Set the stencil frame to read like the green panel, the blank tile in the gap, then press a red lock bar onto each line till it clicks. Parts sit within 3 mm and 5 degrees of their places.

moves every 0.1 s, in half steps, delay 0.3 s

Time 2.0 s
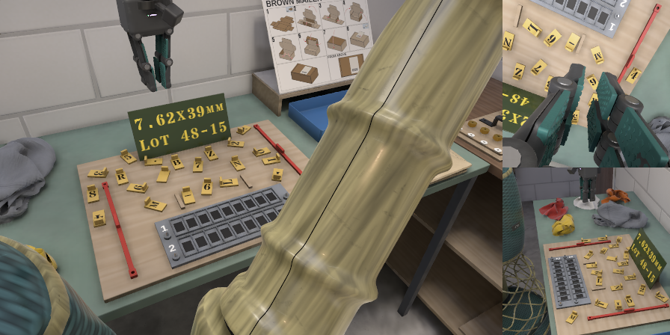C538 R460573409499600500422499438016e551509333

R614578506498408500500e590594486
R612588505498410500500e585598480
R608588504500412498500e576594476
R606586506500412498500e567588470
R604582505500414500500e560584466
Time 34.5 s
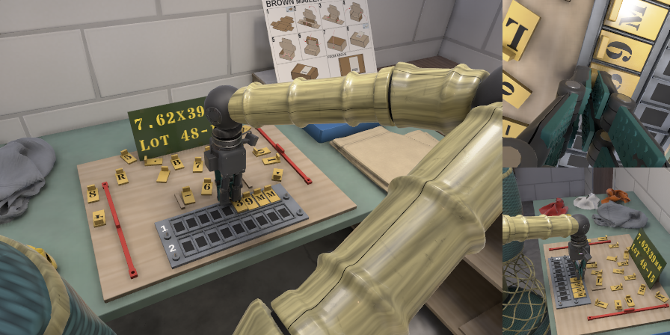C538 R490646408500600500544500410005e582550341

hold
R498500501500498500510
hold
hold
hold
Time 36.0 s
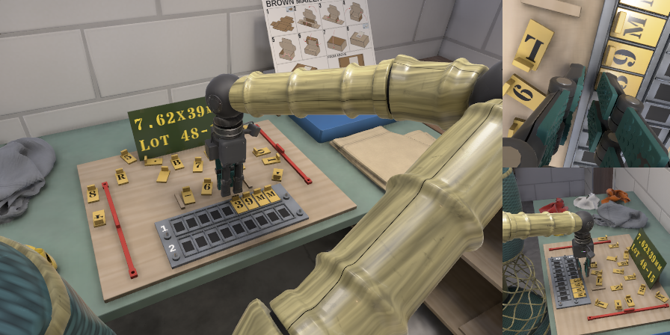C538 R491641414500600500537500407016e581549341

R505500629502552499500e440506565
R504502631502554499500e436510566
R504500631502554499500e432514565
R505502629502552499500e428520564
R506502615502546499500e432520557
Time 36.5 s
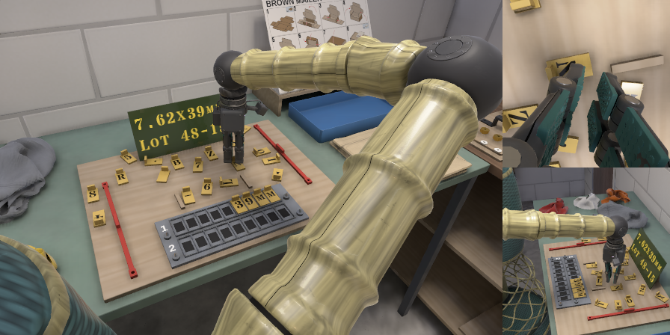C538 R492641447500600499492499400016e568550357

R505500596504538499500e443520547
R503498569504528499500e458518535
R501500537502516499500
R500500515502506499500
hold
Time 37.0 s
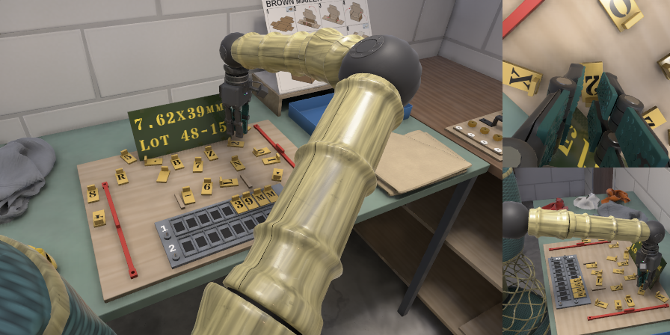C538 R494642478500600499451499413016e549556374

hold
R500500500
hold
hold
R501500504
R507500512
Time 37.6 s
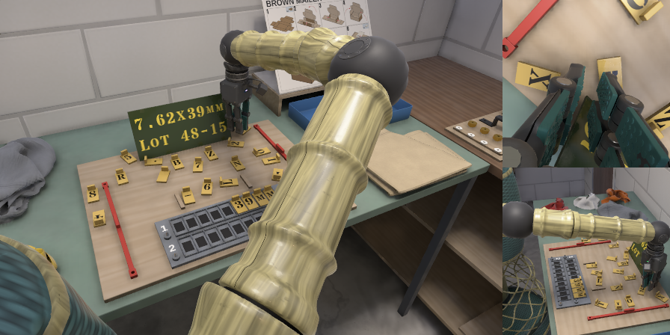C538 R494642481500600500447500415016e546557376

R515502524500502500500
R521504532
R516512527
R510522517
R504526507
R501524502
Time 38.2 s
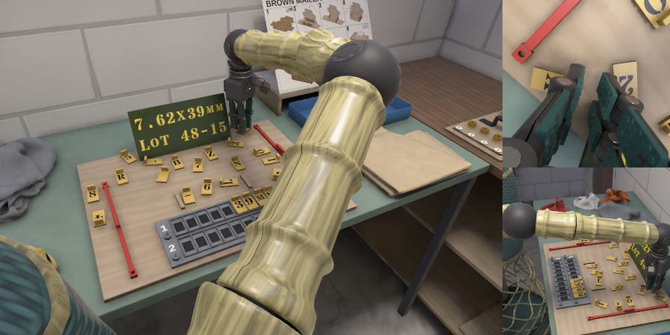C538 R497642486500600500446500416016e544560378

R500516500e503514505
R500510500
hold
hold
hold
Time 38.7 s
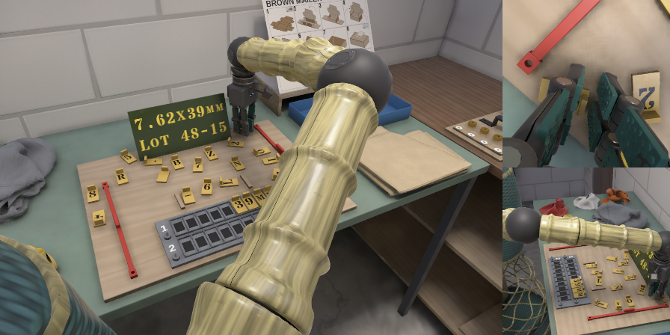C538 R498648488500600500446500416016e543564380

hold
R498500500500500500484
hold
hold
hold
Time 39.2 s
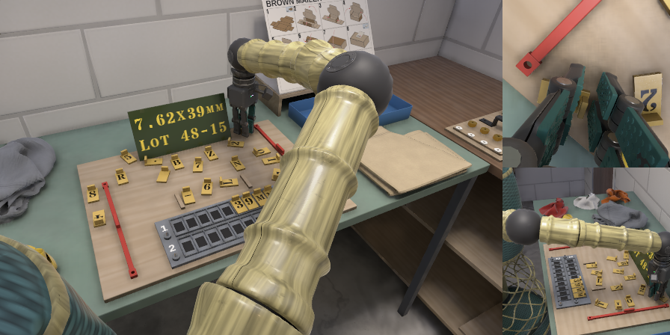C538 R498649489500600500446500416016e543564380

R500498500
R500492500
R500482498
R498462493500504500500
R496446484500512500500
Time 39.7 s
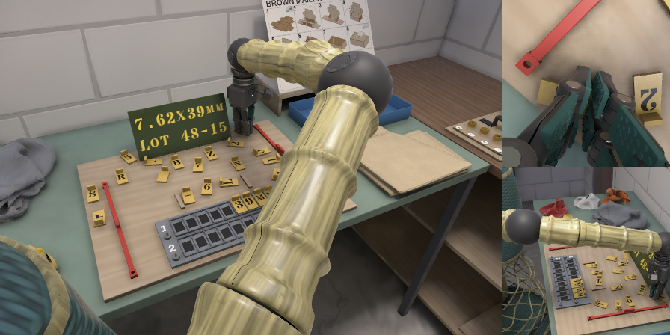C538 R498649489500600500446500416005e543564380

R492448459500528500500
R488462431500548500500e533446459
R486476410500566500500e540440448
R481490394500576502500e535434443
R479498387498580501500e528432439
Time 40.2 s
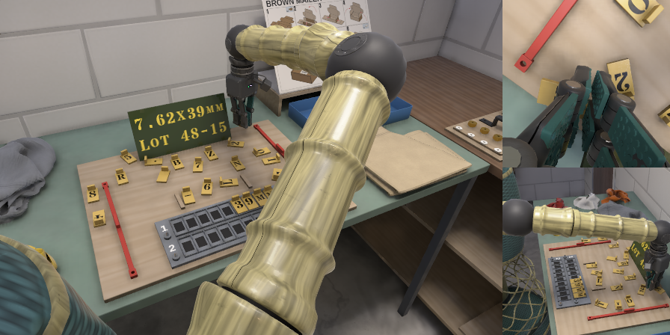C538 R497638482500600500433501425005e545556376

R480498384498584501500e521432439
R480498382498586501500e514428437
R479498379498586500500e503426437
R477498379498588500500e495424437
R477498379500588502500e486420434
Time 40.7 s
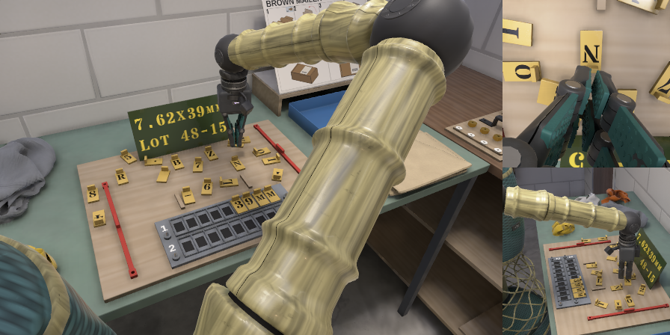C538 R492636452500600501400500491005e554537360

R478498381500588502500e475420434
R480502384498586501500e466424438
R482510399498574500500e461436451
R486522424498554500500
R491528452498534501500
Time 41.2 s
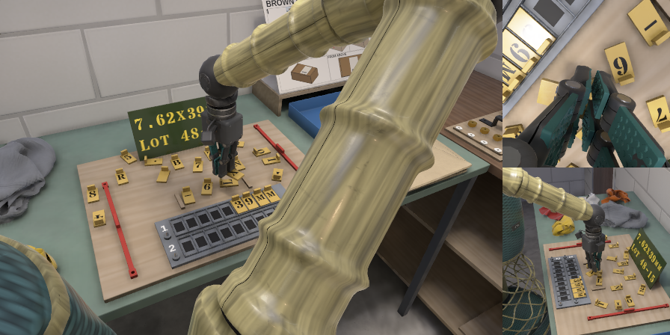C538 R486636419500600501426499567005e551516342

R495522480498516501500
R499512496
hold
R498500500
R498500500
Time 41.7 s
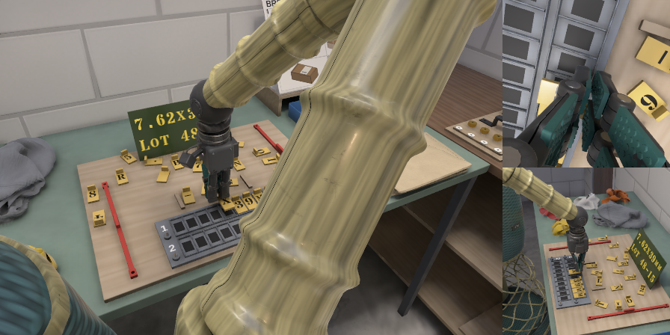C538 R484641404500600500455500589005e543505335

hold
hold
R502504500
R502508500
R502510500
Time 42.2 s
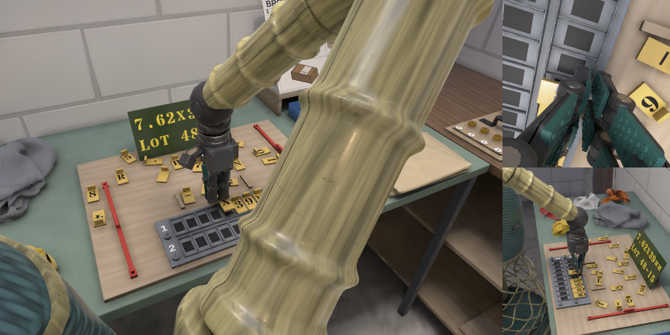C538 R484642404500600499455500589005e543505336

R502512500
R500512500
R500510500
R500508500
R500506498
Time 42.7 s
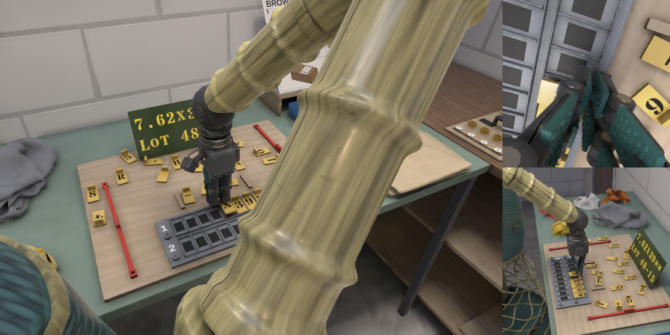C538 R484644405500600499455500589005e542506337

R500506498e500502502
R498504500e501502502
Re500502502
hold
hold
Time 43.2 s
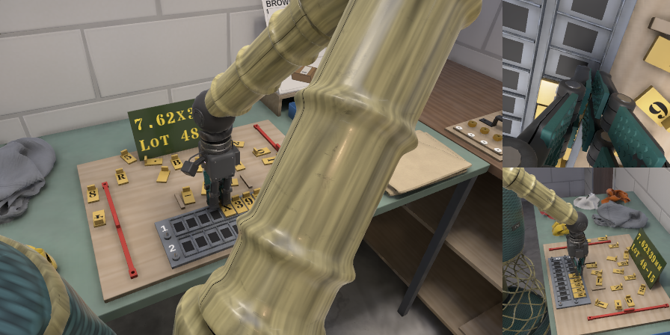C538 R485646404500600500455500589005e542507338

hold
R498502500500500500510
hold
hold
hold
R500494500
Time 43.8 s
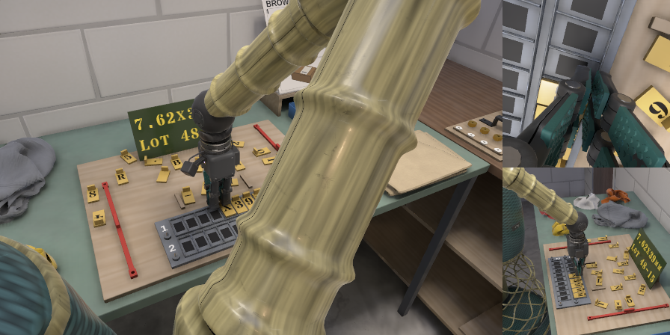C538 R484646405500600500455500589009e541507338

R500488500
R500478502500496500500e513498489
R500468506500490500500e520500485
R500468516500472500500e527510492
R501480529500450500500e537530507
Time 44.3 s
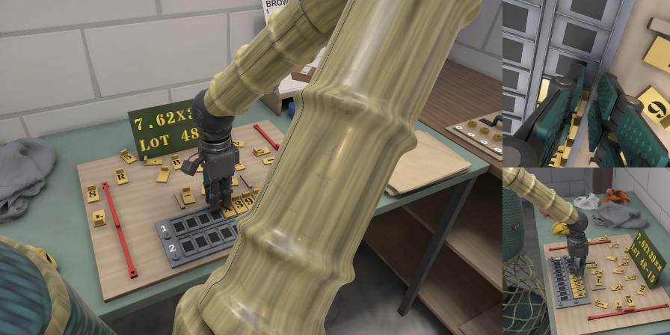C538 R484645405500600500455500589016e541506338

R500494539500430500500e544546523
R502500548500416500500e547558533
R501500552500408500500e543562535
R501502552500406500500e536562536
R501502554500406500500e531560534
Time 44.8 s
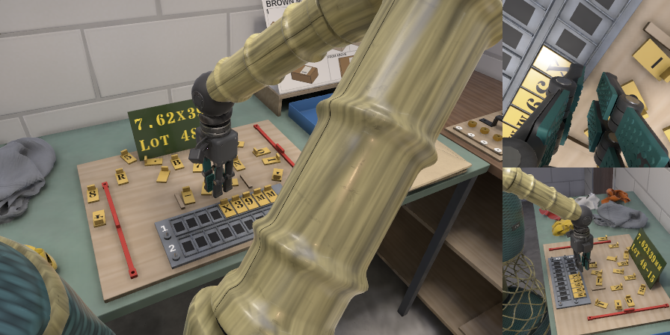C538 R485639411500600500426500567016e550512338

R501500554500406500500e525556533
R501500552500404500500e521554532
R501500552500404500500e517552531
R501502552500406500500e513552530
R501502552502406500500e509548529
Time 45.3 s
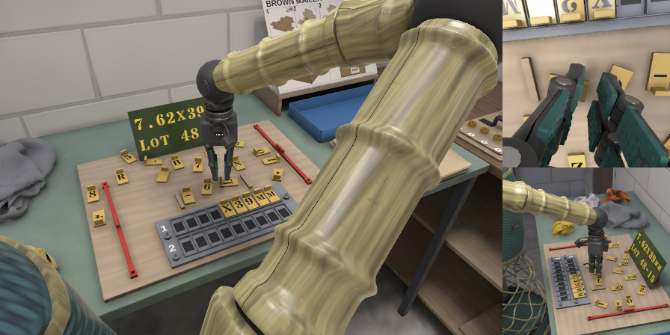C538 R485639425500600499401500484016e560529348

R501500554502406500500e505546530
R499498551500406500500e500546531
R499500551500406500500e497544530
R501502552500406500500e495542528
R501502552500406500500e493540529
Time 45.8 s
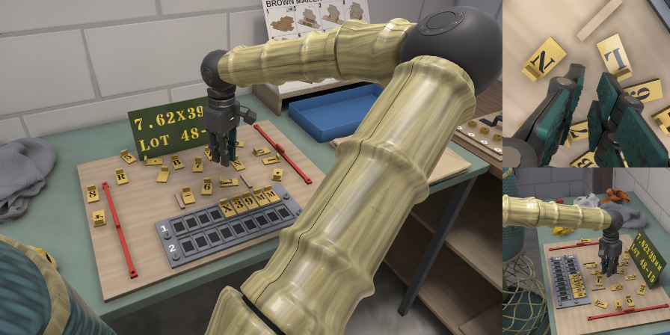C538 R486639440500600500453500412016e563543357

R501500552502406500500e491538529
R501500554502404500500e489538528
R501500552500404500500e487538528
R501500552500406500500e483534527
R500502549500410500500e483534525
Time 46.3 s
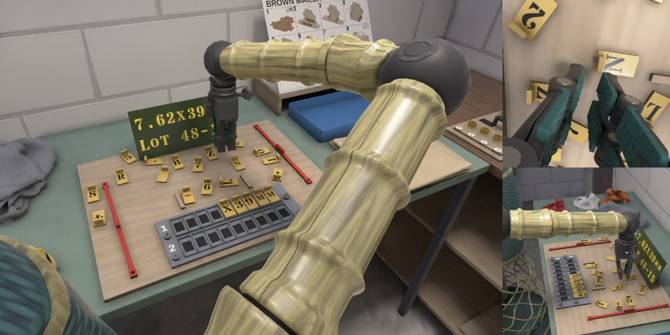C538 R486639455500600499540499408016e561555365

R502502542502422500500e484528523
R500506531502442500500e488518516
R499508518500464500500e493518511
R500508508500482498500
hold
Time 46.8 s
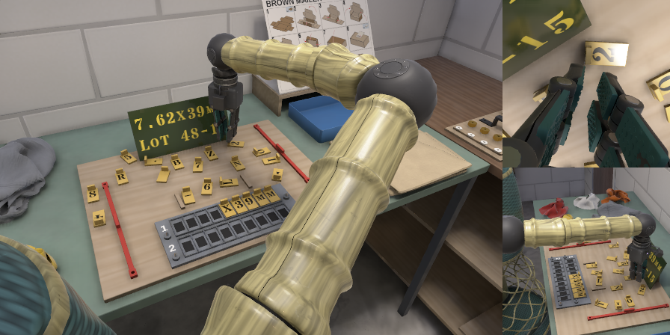C538 R487640469500600499596500470016e556564373

R498500500
hold
R500500500
hold
hold
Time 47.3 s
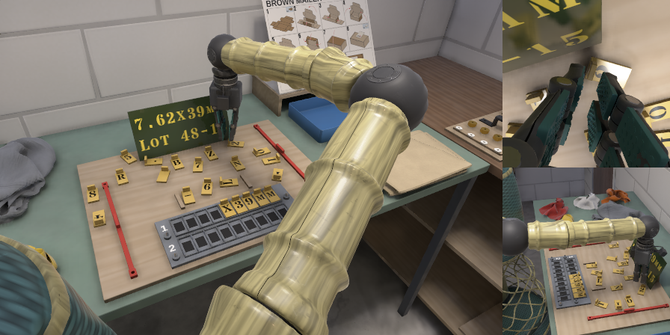C538 R487641471500600500599500488016e555567374

hold
R500502498
R500506498
R501514496
R501522496
R500526498
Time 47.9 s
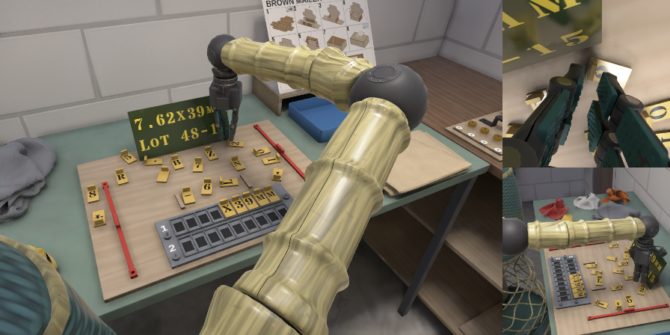C538 R487641471500600500599500487016e555567374

R500526500
R500518500
R500508500
hold
hold
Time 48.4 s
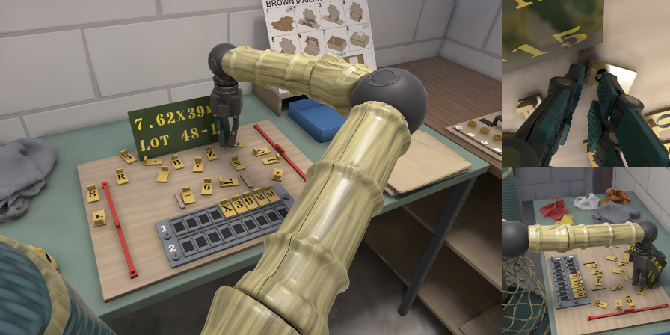C538 R487647471500600500599500487016e556569375

R498500500500498500484
hold
hold
hold
R500498500
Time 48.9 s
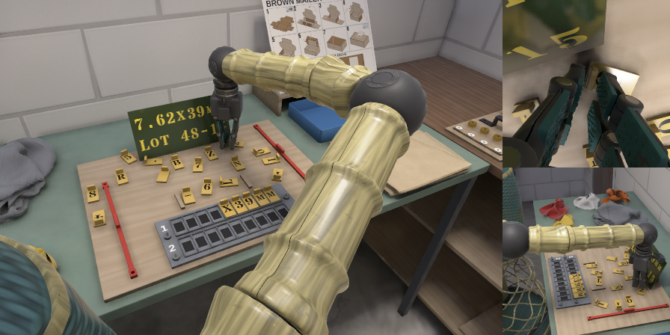C538 R487648471500600500599500488010e556569375

R500492500
R499482498500502500500
R498466493500504500500e506488491
R496454483500506500500e510480486
R492458457500516500500e521470474
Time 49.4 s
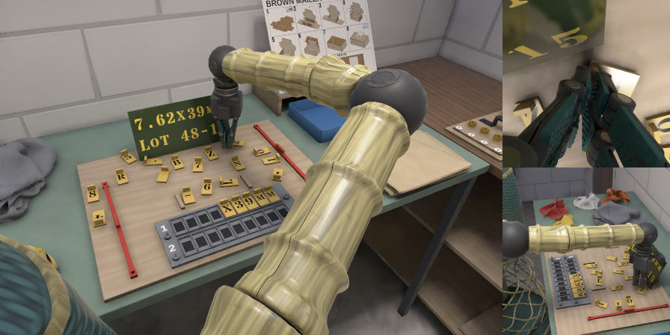C538 R487647471500600500599500488005e556569375

R487468429500528500500e532466465
R481482402500540500500e540464454
R479494385500546502500e541464451
R478500375498550501500e542464447
R476498372498552501500e535464449
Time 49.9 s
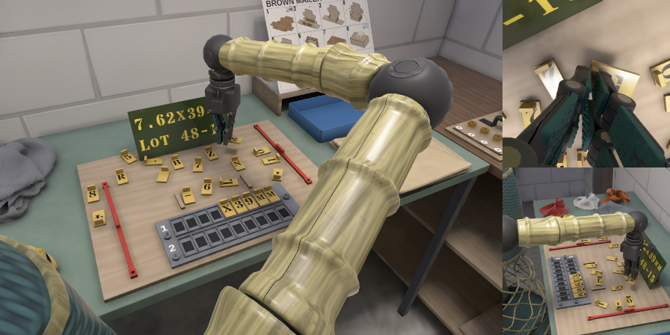C538 R485638458500600501596500471005e560562369

R476498372498552501500e531466452
R476498374498550501500e526468453
R477500379498548500500e521470458
R479504387498544500500e515472465
R483510413498534501500e510480476
